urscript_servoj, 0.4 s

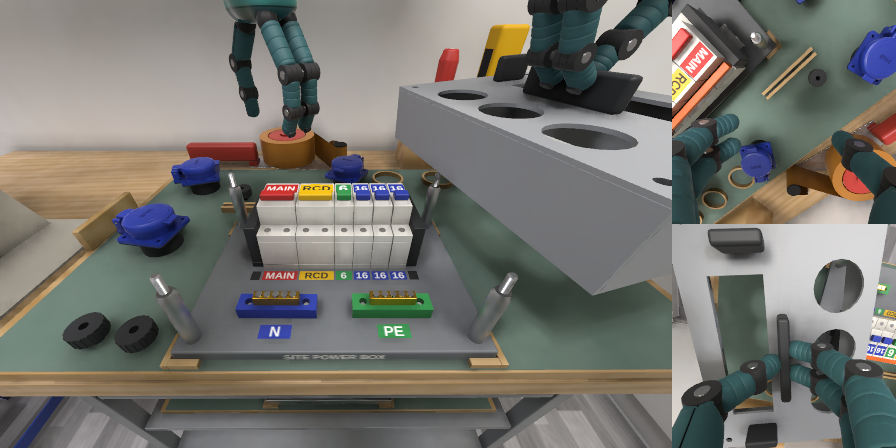R joints 130 68 -114 114 114 -67 -44, 417 -185 196, 0 0 -100, -25 97 0, 5, tips 0 -11 143, 12 11 145, -12 11 146. L joints 123 38 -117 80 -55 63 96, 527 76 139, 0 0 -100, 71 70 0, 80, tips 0 51 146, 12 -47 147, -12 -46 147. Torso joints 472. Base. Head 0 37. Camera 195 0 217, 80 0 -60, 0 -100 0
servoj([2.2626, 1.1782, -1.9881, 1.9976, 1.9975, -1.1703, -0.7698]) # right
rq_move(246) # right
set_thumb([0.000, -0.011, 0.143]) # right
set_index([0.012, 0.011, 0.145]) # right
set_middle([-0.012, 0.011, 0.146]) # right
servoj([2.1392, 0.6614, -2.0402, 1.3997, -0.9667, 1.0927, 1.6749]) # left
rq_move(93) # left
set_thumb([0.000, 0.051, 0.146]) # left
set_index([0.012, -0.047, 0.147]) # left
set_middle([-0.012, -0.046, 0.147]) # left
set_torso([0.472])
set_base([0.000, 0.000, 0.0000])
set_head([-0.0015, 0.6476])

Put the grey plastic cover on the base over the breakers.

servoj([2.2411, 1.0143, -1.8696, 1.9965, 2.0044, -1.1750, -1.0864]) # right
rq_move(255) # right
set_thumb([0.000, 0.003, 0.136]) # right
set_index([0.012, 0.001, 0.141]) # right
set_middle([-0.012, 0.000, 0.141]) # right
servoj([2.1624, 0.6428, -2.1384, 1.3174, -0.8664, 1.0726, 2.1760]) # left
rq_move(95) # left
set_thumb([0.000, 0.049, 0.146]) # left
set_index([0.012, -0.048, 0.147]) # left
set_middle([-0.012, -0.048, 0.147]) # left
set_base([0.000, 0.000, 0.0003])
set_head([-0.0024, 0.6455])
